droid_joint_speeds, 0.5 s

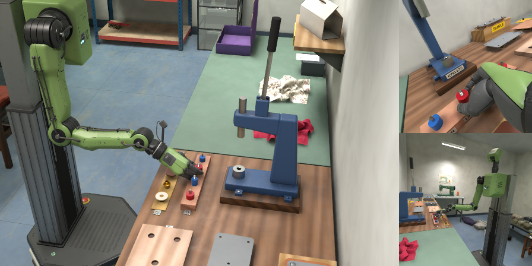R joints 2 10 94 -38 75, 585 -211 42, 60 48 -64, 62 -78 0, 13, tips 15 27 125, 15 67 126, 6 43 74, -10 41 66. Torso joints 744. Base. Camera 839 -1522 1053, -16 83 -54, 98 19 0

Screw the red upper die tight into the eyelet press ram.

[0.00, 0.02, 0.13, -0.13, 0.01, 1.00, 0.004, 0.030, -0.010, 0.006, -0.029, -0.010, 0.000, 0.000, -0.009, 0.000, 0.000, -0.008, 0.000, 0.000, 0.000, 0.000]
